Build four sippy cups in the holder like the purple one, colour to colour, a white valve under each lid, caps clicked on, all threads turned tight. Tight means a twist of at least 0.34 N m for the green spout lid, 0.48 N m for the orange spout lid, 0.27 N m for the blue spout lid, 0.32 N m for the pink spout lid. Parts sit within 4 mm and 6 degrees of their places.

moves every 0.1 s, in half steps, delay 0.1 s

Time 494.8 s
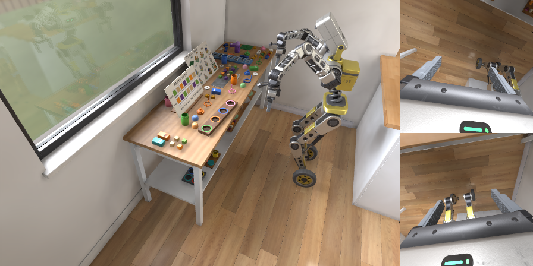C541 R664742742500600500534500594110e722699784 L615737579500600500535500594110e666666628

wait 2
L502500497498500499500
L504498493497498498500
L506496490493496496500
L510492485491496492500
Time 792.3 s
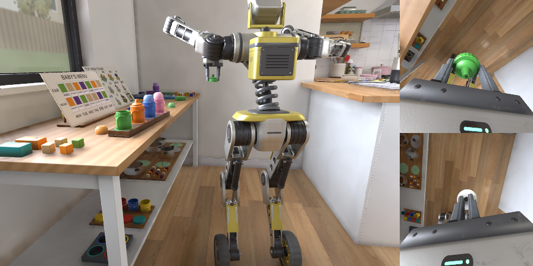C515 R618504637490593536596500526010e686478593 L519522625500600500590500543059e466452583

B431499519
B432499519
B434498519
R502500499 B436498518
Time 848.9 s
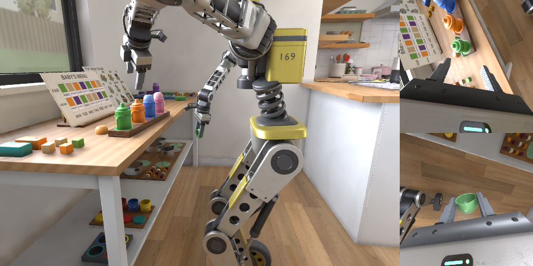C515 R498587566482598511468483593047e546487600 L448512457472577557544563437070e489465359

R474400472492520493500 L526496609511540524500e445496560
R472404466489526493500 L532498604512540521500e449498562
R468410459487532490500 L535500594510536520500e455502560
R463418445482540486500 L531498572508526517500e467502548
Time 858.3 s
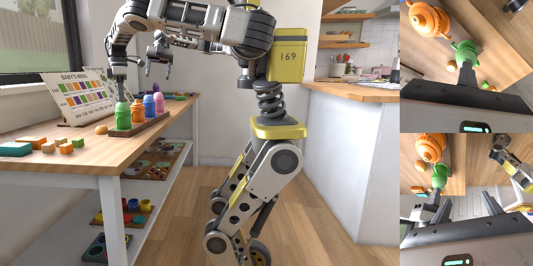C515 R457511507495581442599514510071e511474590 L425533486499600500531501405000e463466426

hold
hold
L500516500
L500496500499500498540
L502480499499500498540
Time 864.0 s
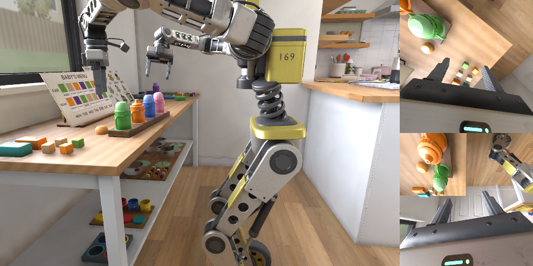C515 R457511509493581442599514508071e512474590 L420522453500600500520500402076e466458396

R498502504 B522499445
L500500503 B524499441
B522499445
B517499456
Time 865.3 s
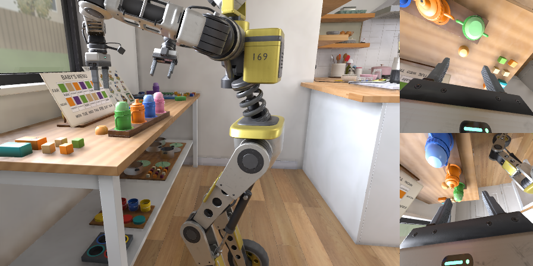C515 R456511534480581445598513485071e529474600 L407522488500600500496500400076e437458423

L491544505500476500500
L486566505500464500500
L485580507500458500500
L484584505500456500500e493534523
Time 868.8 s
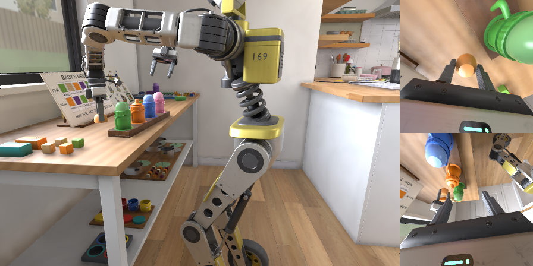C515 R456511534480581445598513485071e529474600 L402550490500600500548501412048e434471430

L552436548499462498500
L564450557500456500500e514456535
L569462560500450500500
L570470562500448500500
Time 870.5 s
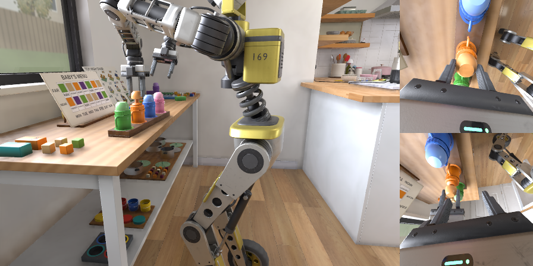C515 R456511534480581445598513484071e529474600 L432533516500600500596500471048e442456448

L500528500
L500522500
L500512500
L500504500500500500516
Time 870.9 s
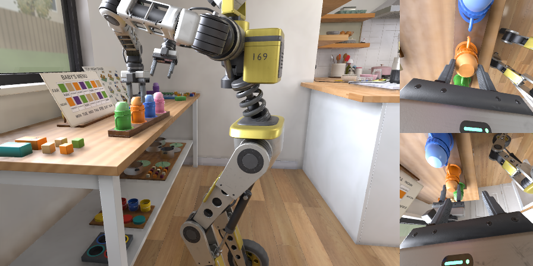C515 R456511535480581445598513484071e529474600 L432539516500600500596500471050e441459448

hold
hold
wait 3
L500482500
L500462500e506478498
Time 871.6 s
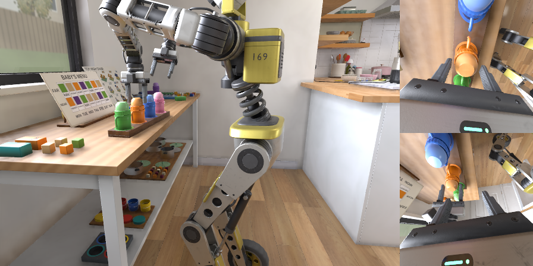C515 R456511535480581445598513484071e529474600 L432539516500600500596500471066e441459448

L500458500e508476497
L501464502499500498500e506484498
L498480501e503492500
L500494500
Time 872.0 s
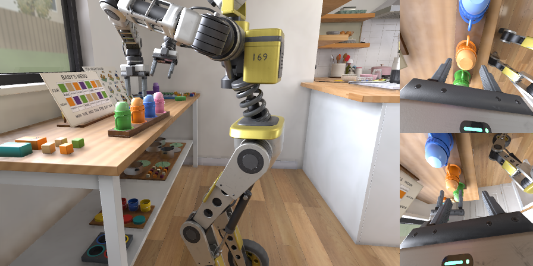C515 R456511534480581445598513485071e529475600 L432531516500600500596500471066e442455448

hold
L500500500500500500460
L500502500500500500460
L500502500500500500460
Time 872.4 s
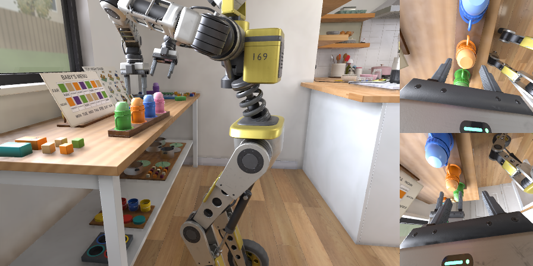C515 R456511534480581445598513485071e529474600 L432530516500600500596500471039e442455448

L500502500500500500475
hold
hold
L500502500
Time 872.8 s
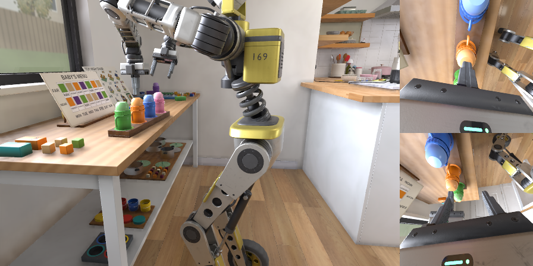C515 R456511534480581445598513485071e529474600 L432530516500600500596500471000e442455448

L500508500
L500514500
L500518500
L500518500
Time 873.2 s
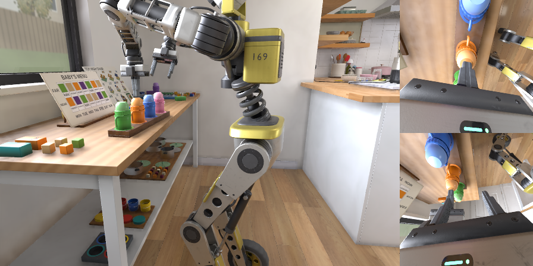C515 R456511534480581445598513485071e529474600 L432532516500600500596500471000e442456448

L500518500
L502524499
L502530499
L500534497
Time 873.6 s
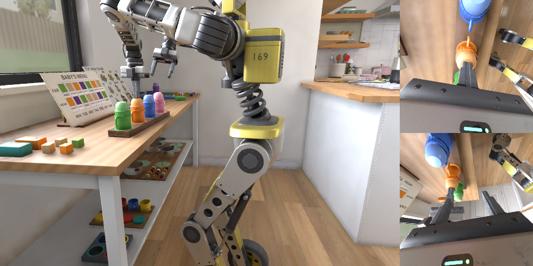C515 R456511534480581445598514485071e529474600 L432533516499600500596501471000e441457448

L500536497
hold
hold
R513492487500500500510 L502516499
R532484473 L502492499499500498540e503490498
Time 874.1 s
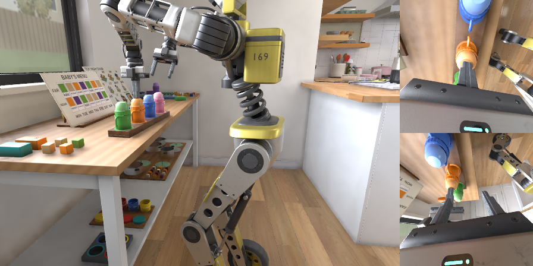C515 R457511533480581445598514485072e529474600 L432533516500600500596500471000e441457448

R551474458 L509456495499500498540e509470488
R567466446 L519422493500502500540e513454480
R573464444 L539420482500500500540e514450472
R568468447 L557432476500500500540e514450466
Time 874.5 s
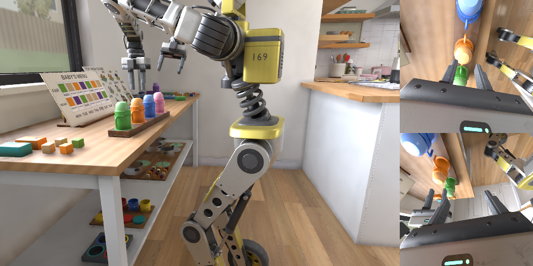C515 R469505524480581445598514484081e533472601 L436522515500600500595500470055e443451446

R551476458 L568440473e517452467
R534484472 L571442471e520454467
R517492487 L569448472e520460470
R506498495 L562452475e520464474
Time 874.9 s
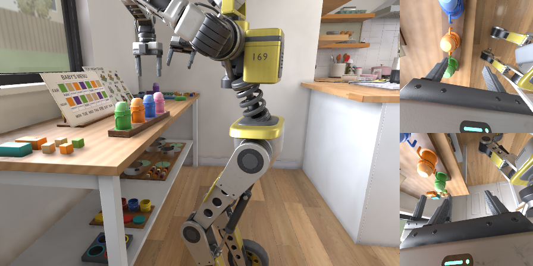C515 R479500516480581445598514484081e535468601 L452508508500600500595500470080e448438437

L547464479e517472482
L532476486
L516488495
L504496499
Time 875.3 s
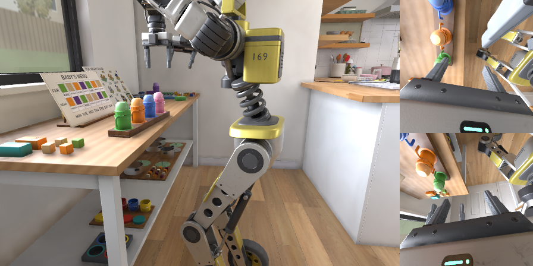C515 R479500516480581445598514485081e535468601 L460502505500600500595500470080e450434434

hold
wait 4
R499498498
hold
hold
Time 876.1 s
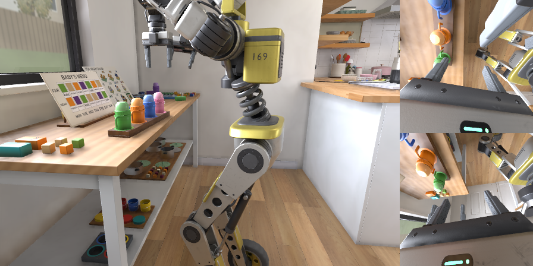C515 R479500516480581445598514485081e535468601 L460502504500600500595500470080e450434434

hold
hold
hold
hold
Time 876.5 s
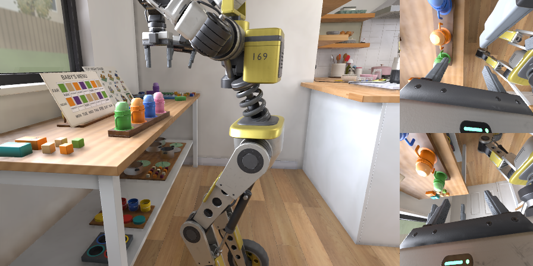C515 R479500516480581445598514485081e535468601 L460502504500600500595500470080e450434434

hold
hold
hold
hold
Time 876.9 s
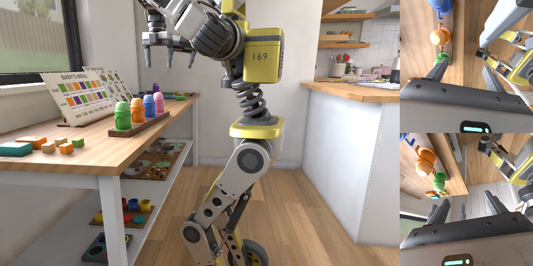C515 R479500516480581445598514485081e535468601 L460502504500600500595500470080e450434434

done
